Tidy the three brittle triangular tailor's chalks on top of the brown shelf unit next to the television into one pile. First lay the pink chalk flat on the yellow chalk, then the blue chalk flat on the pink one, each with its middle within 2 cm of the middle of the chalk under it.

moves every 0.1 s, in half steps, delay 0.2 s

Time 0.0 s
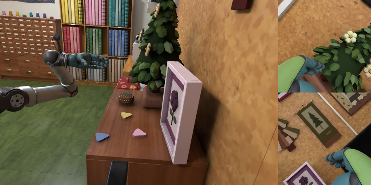C522 R399553333573499568564469430096t515488623i521606624m504606625r487607622l472604602e317624269 L456553460578509438438502422096t515512623i521394624m504394625r487393622l472396602e401614526

hold
Lm500502500
Li498500500m500519499r500511501l500502501
Li496500500m500544485r500542494l502524507
Li495500500m501555462r502563467l506554496
Lm502540456r503550448l507561468
Li498500500r502523457l505538455
Lm501504488l501511465
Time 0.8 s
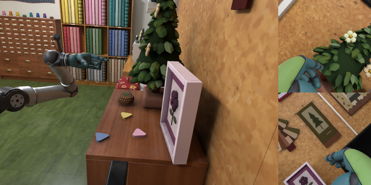C522 R399553333573499568564469430096t515488623i521606624m504606625r487607622l472604602e317624269 L456553460578509438438502422076t515512623i517395624m505448599r488450602l476438605e401614526

Lm501501494l500500486
Li500501500m500500495r500499495l500499494
L510506486504502504500t500494501i500506501
L524512466508502510500t500489501i500511501
L539520443514504516500t500488501i500514498
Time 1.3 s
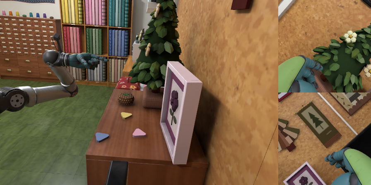C522 R399553334573499568564469430096t515488623i521606624m504606625r487607622l472604602e317624269 L457553459578511438437502422069t515511623i516397624m506456574r490460567l478461561e401613526

L551526425520506520500t500489499i500514492
L559528417522506522500t500489493i500510489
L559528413522506524500t500488486
L559530413522506524500t500497494i500503494e511360458
L559532413522506524500t500498494
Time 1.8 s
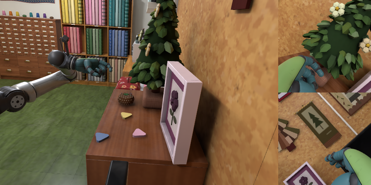C522 R399553334573499568564469430096t515488623i521606624m504606625r487607622l472604602e317624269 L469561442572533438434503425041t515492621i516417616m506456574r490460566l478461560e400590527

L559534413522506524500t500498498i500503498l501500499
L559534413522508524500t500497495i500500499l501500500
L559538415522508524500
L557542417522506524500
L557546417522506524500
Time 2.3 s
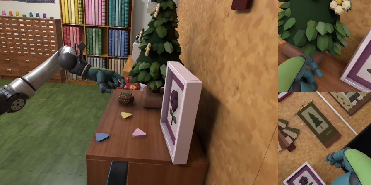C522 R399553333573499568564469430096t515488623i521606624m504606625r487607622l472604602e317624269 L485571419558560444429503430034t516487611i516420611m506456574r490460566l479461560e406555509

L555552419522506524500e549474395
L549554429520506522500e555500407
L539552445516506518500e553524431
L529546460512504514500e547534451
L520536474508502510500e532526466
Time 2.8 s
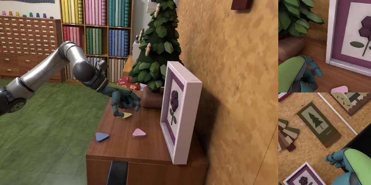C522 R399553333573499568564469430096t515488623i521606624m504606625r487607622l472604602e317624269 L498586399540581456425501434034t515487610i516419611m506456574r490460566l479461560e419545482

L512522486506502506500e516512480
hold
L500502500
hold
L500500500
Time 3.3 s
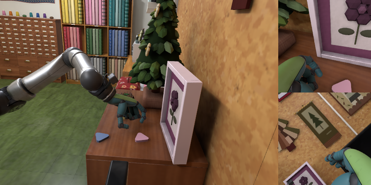C522 R399553334573499568564469430096t515488623i521606624m504606625r487607622l472604602e317624269 L502592394533586461424500435034t515487610i516419611m506456574r490460566l479461560e426550473

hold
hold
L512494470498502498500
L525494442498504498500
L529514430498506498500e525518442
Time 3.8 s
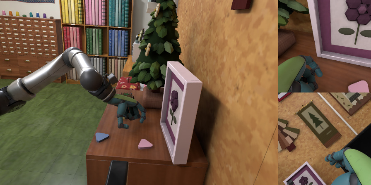C522 R399553334573499568564469430096t515488623i521606624m504606625r487607622l472604602e317624269 L502592394533585460424500435034t515487610i516419611m506456574r490460566l479461560e426550473

L527532438496506496500e537548458
L518526466e530544480
L506510490
hold
hold
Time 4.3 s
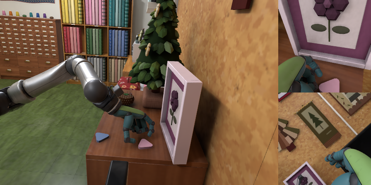C522 R399553333573499568564469430096t515488623i521606624m504606625r487607622l472604602e317624269 L509596380533584457421500439034t516487610i516419611m506456574r490460566l479461560e433557461

hold
L502502496
L504502494e508512494
L504504494e510518494
L504506494e510518496
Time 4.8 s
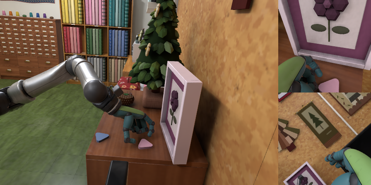C522 R399553334573499568564469430096t515488623i521606624m504606625r487607622l472604602e317624269 L509597379534584457421500439034t516487610i516419611m506456574r490460566l479461560e433557461

L504504494e510518494
L506504494e510518494
L506504494e510520494
L504504492e510522492
L504504492e510522492
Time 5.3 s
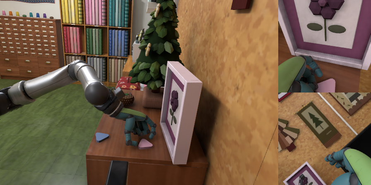C522 R399553333573499568564469430096t515488623i521606624m504606625r487607622l472604602e317624269 L510598378534584457421500439034t516487610i516419611m506456574r490460566l479461560e436562460

L504504492e510522494
L504508496e506516496
L502508500
L500508500
L500508500
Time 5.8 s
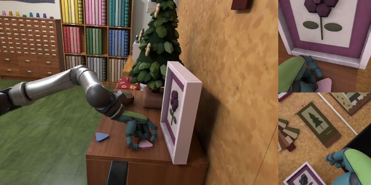C522 R399553333573499568564469430096t515488623i521606624m504606625r487607622l472604602e317624269 L511599376534584457421500439034t516487610i516419611m506456574r490460566l479461560e438568458

L500510500e498494500
L500512500t499501501e498492500
L500500500i499500501e502504498
hold
hold
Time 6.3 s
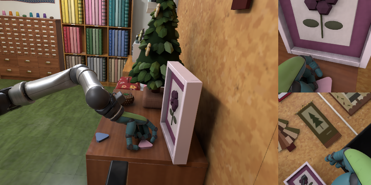C522 R399553334573499568564469430096t515488623i521606624m504606625r487607622l472604602e317624269 L511600376534584457421501439034t516486610i516419611m506456574r490460566l479461560e438567459

hold
hold
Lt499501500
L500504500t501496496i501505496
L500508500t500498500i500503500l500500499
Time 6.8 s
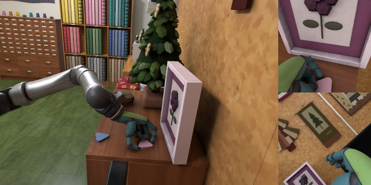C522 R399553334573499568564469430096t515488623i521606624m504606625r487607622l472604602e317624269 L511600376534584457421500439034t515487610i515419612m506456574r490460566l479461560e438568459

L500508500t500495500i501504500m500500497r500500497l500500498e498494498
L500506500t500495499i501504498l501500497
Lm500500497r500500497
Li500502498m501500497r500500497l501499497
Lt499495498i500505498m501500497r500500497
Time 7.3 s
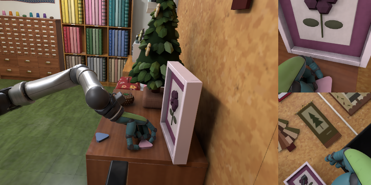C522 R399553333573499568564469430096t515488623i521606624m504606625r487607622l472604602e317624269 L511601376534584457421500439026t517482608i517425609m506456571r490460564l479461557e438567459

Lt499494498m500500497r500500497l500500498
Lm500500497r500500497l500500498
L500498500m500500497l500500498
L500490500m500500497r500499497l500499498
L496478508500496500500m500500497l500499498
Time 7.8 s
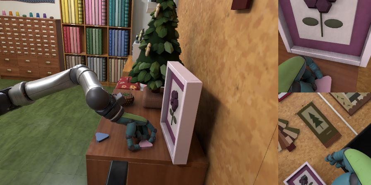C522 R399553333573499568564469430096t515488623i521606624m504606625r487607622l472604602e317624269 L511601376534584457421500439024t517481606i516426607m506456567r490460559l479460554e438567459

L488468526500490500500e488476514
L481468550500486500500e484472534
L471476574500480500500m500499499r500499499l500499499
L465484588500476500500
L463492592500476500500
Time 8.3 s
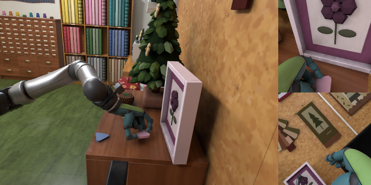C522 R399553333573499568564469430096t515488623i521606624m504606625r487607622l472604602e317624269 L507594387538584461428500430024t516480606i516426607m506456563r490459557l478459551e435562466

L461500597500476502500t501496499r499498499
L463506594500476502500e473492564
L465508588500476502500e473492558
L469510578502480502500
L477512562502484502500
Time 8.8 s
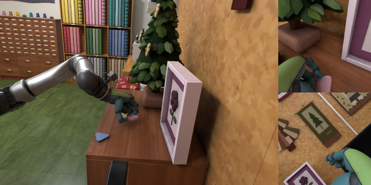C522 R399553333573499568564469430096t515488623i521606624m504606625r487607622l472604602e317624269 L498594410545583469444500417025t517480606i516426607m506455563r490457556l478458551e430560481

L483510544500488500500
L488506528500492500500e490496516
hold
L500502502
hold
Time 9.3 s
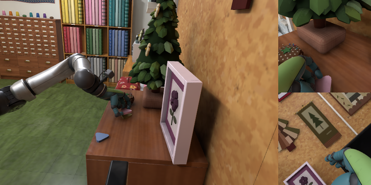C522 R399553334573499568564469430096t515488623i521606624m504606625r487607622l472604602e317624269 L493596423549584475454500411025t517480606i516426607m506455563r490457556l478458551e425561491

L500500500
L500500500
L502504498
L502508500
L502510500
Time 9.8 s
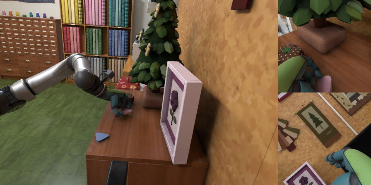C522 R399553333573499568564469430096t515488623i521606624m504606625r487607622l472604602e317624269 L493596423548584475454500411025t517480606i516426607m506455563r490457556l478458551e425561491

L502508500
L500506500
L500506500
L500506500
L500506500
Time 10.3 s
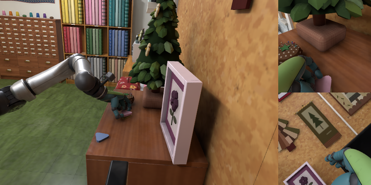C522 R399553333573499568564469430096t515488623i521606624m504606625r487607622l472604602e317624269 L493598423548584475454500411025t517480606i516426607m506455563r490457556l478458551e425561491

L500506500
L500500500
hold
hold
hold
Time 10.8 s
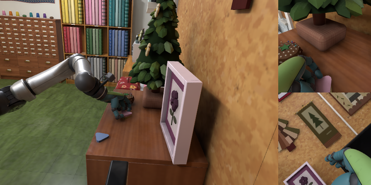C522 R399553333573499568564469430096t515488623i521606624m504606625r487607622l472604602e317624269 L493599423548584475454500411025t517480606i516426607m506455563r490457556l478458551e425561491

hold
hold
Lt500497500i501503500
Lt500499500i500501500
Lt500501500i500499500
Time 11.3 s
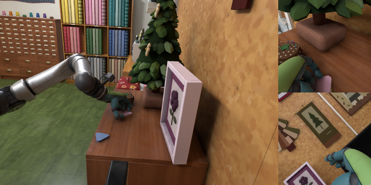C522 R399553333573499568564469430096t515488623i521606624m504606625r487607622l472604602e317624269 L493599423548584475454500411025t517480606i516426607m506455563r490457556l478458551e425561491

Lt499502500i500498500
Lt499502500
Lt499502501i499498500
Lt500502501
Lt501501500
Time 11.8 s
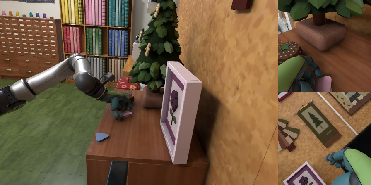C522 R399553333573499568564469430096t515488623i521606624m504606625r487607622l472604602e317624269 L493599423548584475454500411028t516483607i516424608m506455563r490457556l478458551e425561491

hold
hold
L500496500
L500488500
L498478496502504500500t499500500i500499500m500500501r500501501l500500501
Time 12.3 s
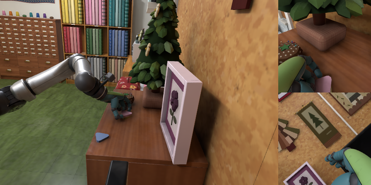C522 R399553333573499568564469430096t515488623i521606624m504606625r487607622l472604602e317624269 L493599423548584475454500411030t517484607i516423608m506455563r490457556l478458551e425561491

L494470488502512500500m500501505r500502504l500501504
L488468476500520500500t498503503i499497503m500500506l500501503
L478472462500528500500m500500506r500501506l501502505
L471478450500534500500m500500506l501500503
L467486442500536502500i500499501m500501505r500500502l500499503
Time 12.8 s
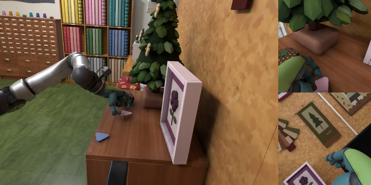C522 R399553334573499568564469430096t515488623i521606624m504606625r487607622l472604602e317624269 L491592419545584470444500417032t516485609i515420609m506456568r490459559l478459554e424559491

L467494440500536502500r500500502l500500502
L467500442502536500500r500500502e506506498
L469506442502536500500
L471514444500536500500r500500502l501500501
L471518446500534500500l501500501
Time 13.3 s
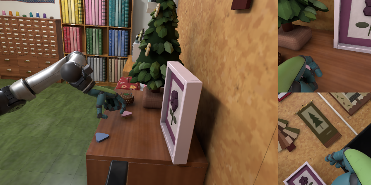C522 R399553333573499568564469430096t515488623i521606624m504606625r487607622l472604602e317624269 L482590403532585458420501440034t515487610i515419611m506456574r490459564l478460558e424558490

L475520454500530500500
L480520462500526502500l500501501
L486518476500518502500
L492514486498512500500
hold
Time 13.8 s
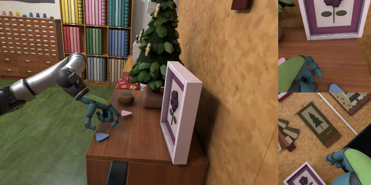C522 R399553333573499568564469430096t515488623i521606624m504606625r487607622l472604602e317624269 L475595390518585451406500465034t515487610i515419611m506456574r490459566l479461560e426560489

hold
L500500500
hold
L500500498
L502502494
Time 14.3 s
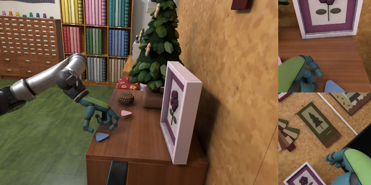C522 R399553333573499568564469430096t515488623i521606624m504606625r487607622l472604602e317624269 L474596388516585450405500469034t515487610i515419611m506456574r490459566l478461560e426561489

L504504492
L504504490
L504504490500502500500
L504504490
L504502492
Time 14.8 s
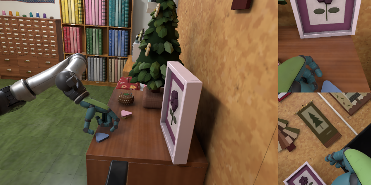C522 R399553333573499568564469430096t515488623i521606624m504606625r487607622l472604602e317624269 L475597386516585450405500469034t515487610i515419611m506456574r490459566l478461560e427560487

L504502492
L502504492
L502508494
L500508498
L500508500e504510502
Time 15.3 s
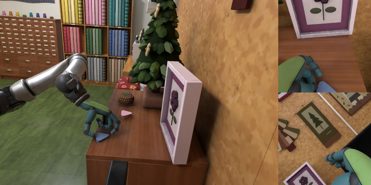C522 R399553333573499568564469430096t515488623i521606624m504606625r487607622l472604602e317624269 L475598384516585450405500469034t515487610i515419611m506456574r490459566l478461560e427560485

L500508502
L500510500
L500508500
L500500500
Li500501500
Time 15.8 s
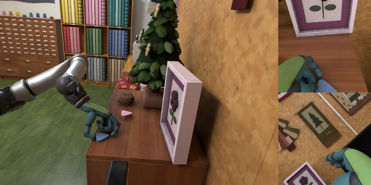C522 R399553334573499568564469430096t515488623i521606624m504606625r487607622l472604602e317624269 L475600384516585449405500470034t516487610i515419611m506456574r490459566l478461560e428561486

hold
hold
hold
hold
L500504500t500499499i500502498
